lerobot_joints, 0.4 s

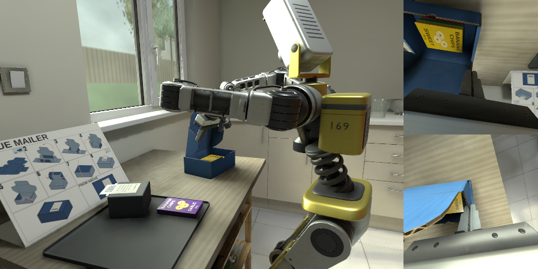R joints 115 39 -114 98 -81 73 48, 498 -174 183, 20 1 -98, 14 -99 2, 2. L joints 98 23 -95 109 -115 84 86, 476 31 175, 52 -1 -85, 5 100 2, 2. Torso joints 381. Base. Camera -179 835 403, 61 -77 -20, -79 -62 -3
{"right_j1.pos": 115.0, "right_j2.pos": 38.7, "right_j3.pos": -114.1, "right_j4.pos": 98.4, "right_j5.pos": -81.1, "right_j6.pos": 73.0, "right_j7.pos": 47.9, "right_grip.pos": 2, "left_j1.pos": 98.3, "left_j2.pos": 22.6, "left_j3.pos": -95.4, "left_j4.pos": 109.3, "left_j5.pos": -115.0, "left_j6.pos": 83.7, "left_j7.pos": 86.3, "left_grip.pos": 2, "t1.pos": 381.4, "forward.pos": 0.0, "left.pos": 0.0, "turn_left.pos": 0.0}

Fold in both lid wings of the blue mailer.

{"right_j1.pos": 116.2, "right_j2.pos": 43.3, "right_j3.pos": -118.8, "right_j4.pos": 115.3, "right_j5.pos": -100.6, "right_j6.pos": 64.1, "right_j7.pos": 74.6, "right_grip.pos": 0, "left_j1.pos": 95.7, "left_j2.pos": 17.0, "left_j3.pos": -102.6, "left_j4.pos": 116.8, "left_j5.pos": -132.6, "left_j6.pos": 90.5, "left_j7.pos": 109.7, "left_grip.pos": 0, "t1.pos": 381.2, "forward.pos": 0.0, "left.pos": 0.0, "turn_left.pos": 0.0}
